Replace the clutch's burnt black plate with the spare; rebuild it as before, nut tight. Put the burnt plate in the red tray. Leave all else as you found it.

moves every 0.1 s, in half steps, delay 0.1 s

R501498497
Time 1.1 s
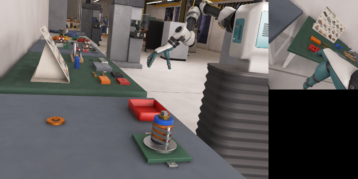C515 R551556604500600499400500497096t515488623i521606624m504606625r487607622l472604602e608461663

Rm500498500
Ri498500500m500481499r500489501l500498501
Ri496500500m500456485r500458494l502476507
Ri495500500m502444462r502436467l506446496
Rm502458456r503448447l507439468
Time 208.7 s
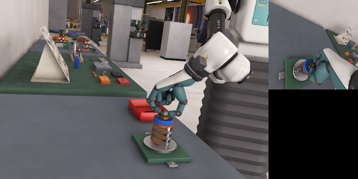C515 R534561414502600500410501544010t519529607i518564608m507544564r491541557l478540552e585530476

Rt500498499m500500502r500500502l501500502
Rt499500499i500501500m500500506r500498503l500500503
Rm500500506r500499506
Rt499500500m500500506l500501504
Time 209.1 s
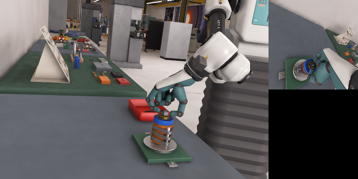C515 R534561414502600500410501544014t518526606i517567607m507543568r491540560l478540554e585530476

Rm500500505l500500503
R504494502500492500500r500500502
R501496503500472500500r500500502l500500502
R501496503498446499500l501499502
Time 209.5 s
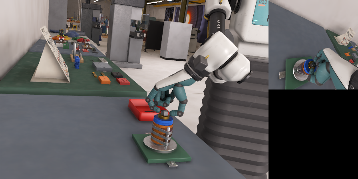C515 R534561414502600500407502538014t518526606i517567607m507543574r491540565l478540558e586531477

R501498503498414499500
R499496502497388501500r500500501
R499496502497376501500m500500501
R499496502497372501500
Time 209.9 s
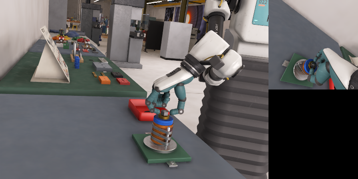C515 R533561414502600500404502473014t518526606i517568607m507543574r491540566l479539559e585539491

R498496499497372501500
R499498497497374501500
R501496498497376501500
R503498499498378499500
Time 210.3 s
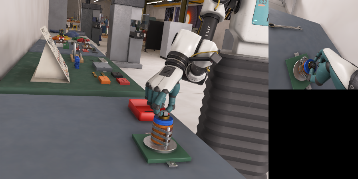C515 R533561413501600500456501410014t518526606i517568607m507543575r491540566l479539559e570541505

R503496499498380499500
R502496496499382497500
R502496496499380497500
R503496497499378497500
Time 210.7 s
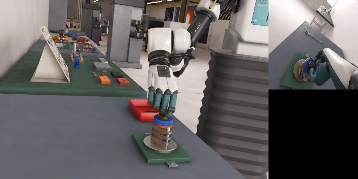C515 R533561413500600500533500406014t518526606i517568607m507543575r491540566l479539559e551533506

R503496499499380497500
R504496500499380497500
R504496500499398497500
R507494499499418497500t500504500i500497501
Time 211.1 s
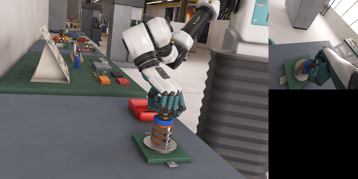C515 R533562412502600500589498455014t518526606i517568607m507543575r491540566l479539559e548523489

R504494502500454500500t499500500i500496501
R503496503i501495500
R502498505500516500500t500500499i500499499
R501498503500542500500t501509497i501493496m500500498r500501498l500500499
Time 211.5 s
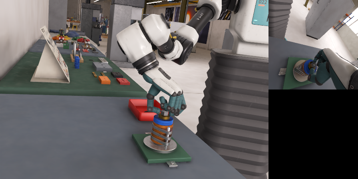C515 R534561412502600500596498472012t517527606i518563608m507543575r491540566l479539559e549520484

R498498504502576501500t501505500i500497500m499500500r499500500l500500501
R499498502502600501500i500500501
R500496504502616501500t500504499i501494498m500500499r499500500l500500499
R501496503500620500500t501513493i503485491m500500497r500500497l501500497
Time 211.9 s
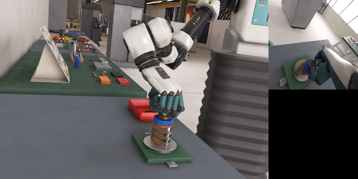C515 R533562413502600500571499430007t518531606i518563608m506543574r490540566l479539560e547526495

R501496503500622500500t502519489i504481487
R501496503499622502500t502515492i504483490m500500497r500500497l501501497
R503494503499620502500t501515493i503484492m500500497r500500497
R503494503500622500500t501513494i503486493m500500497l500500498
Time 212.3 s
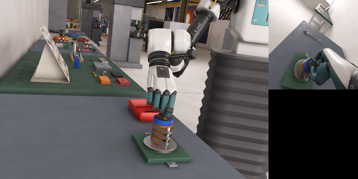C515 R533562413502600500489500401005t518533606i518561608m506543570r490540562l479540556e560539508

R503496503502622501500t501511495i503488494m500500497r500500497l500500498
R504496502502624501500t501509495i500489494m500500497l500500498
R505496502504626502500t501507496i499491495m500500497r500501497l500501498
R505496502504626502500t501506497i499492496m500500497l500501498
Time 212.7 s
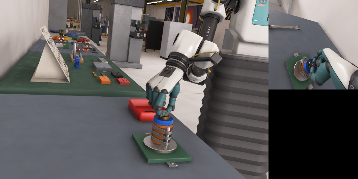C515 R533562414503600499426501432005t518532606i519561608m506543566r490540559l479540554e576542502

R505496502504626502500t501505498i501493497r500501498l500501498
R505496502504628502500t501504498i501494497m500501498r500501498
R505496502502614501500l500501499
R505496504502592501500t501503498i500495497m500501499r500501499l500501499
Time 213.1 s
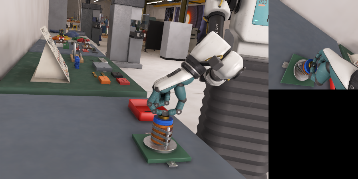C515 R534562413501600499402502518006t517532606i519561608m506544563r490541557l478541552e587534482

R505494504503562499500t501502499i500497499
R503494503503532499500t501500500i500499500m500499501r500500501l500499500
R503492503501500498500t500498500i500502500l500499501
R502494505500468500500t500496500i499504500
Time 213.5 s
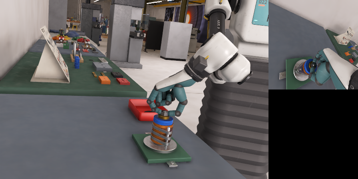C515 R534562413501600500410501543007t517531607i519562608m506544564r490541557l478541551e586530476

R500494504500436500500t500494501i499507499m500500502r500499502l501500501
R498494504500404500500t500496500i498507499m500500506r500499504l501499504
R497494503498384499500m500500506l501499503
R497496501498374499500i499502500m500500506l501498504
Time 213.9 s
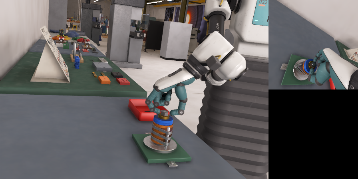C515 R534561414502600500401502489015t517526607i517569607m506543569r490540561l478540555e586537488

R498496499497374501500i500499500m500500505r500500502l501498503
R499496497497372501500r500500502
R501496498497374501500r500500502l500500502
R502496496496376500500r500500502
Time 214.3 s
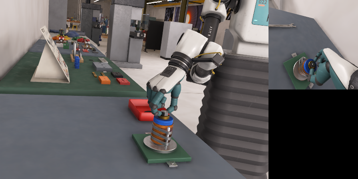C515 R533562414502600501441502419015t517526606i517568607m506543574r490540563l479538558e574542502

R503494497496384498500r500500502
R503494497496406498500r500500502l500501501
R503494499496434498500t501505500i501495500r500500502
R504498500
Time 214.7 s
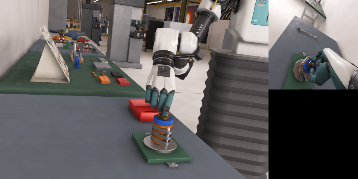C515 R533561413501600500501500400013t517527606i517567608m506543574r490540565l479539559e557537508

R504498500498502499500
R504498502501546498500t500502500i499500500
R503498503503580499500t500504497i501494497r500500499
R505498504502606501500t501513493i502485492m500500497r500500497l500500498
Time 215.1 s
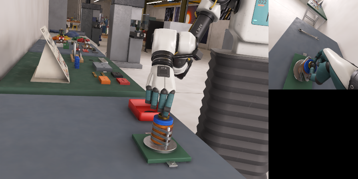C515 R533562413502600500487500401009t517530607i518565608m506543574r490540566l479539559e558538508

R505496502502616501500t503521488i505478487l501500497
R506494501502624501500m500500497r500500497
R506494501502628501500m500500497r500500497l501501498
R506496501501628503500t504519490i504481489m500500497l501500498
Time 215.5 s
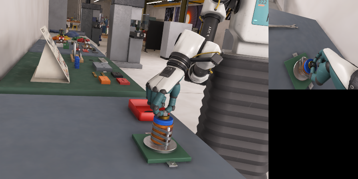C515 R533562414503600500416502446006t516532606i518562607m506543570r490540562l479540556e581541497

R506496501501622503500t504517491i504483490m500500497r500500497l500500498
R506496501502614501500t503515492i503484491m500500497r500500497l500500498
R504496500502594501500t502510495i502489495m500500499r500500499
R503494499502556501500t501502499i500497499m500500501r500500501l500500501
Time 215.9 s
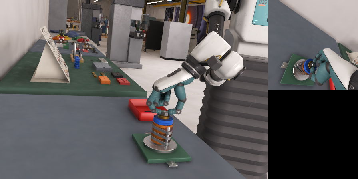C515 R534562414502600499402502518005t516532606i522561608m506543566r491540559l479540554e586534482

R503494497t501498500i497502500m500500502
Rt500496500i499504500
Rt500495501i499505500r500500501
Rt500496500
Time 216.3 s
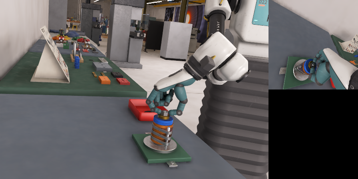C515 R534561414502600500404502527011t516528606i518565608m506543568r491540561l479540555e586533480

Rm500500502r500500502l500500502
Rm500500504
Rt501500500m500500504r500500502
R502496501500498500500m500500504r500500502l500500502
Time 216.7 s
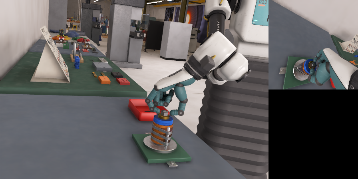C515 R534561414502600500404502527014t516526606i517567608m506543572r491540563l479540557e586533480

R502496501500480500500
R501496503500456500500r499500502l500500502
R501496503498424499500
R499496502497398501500
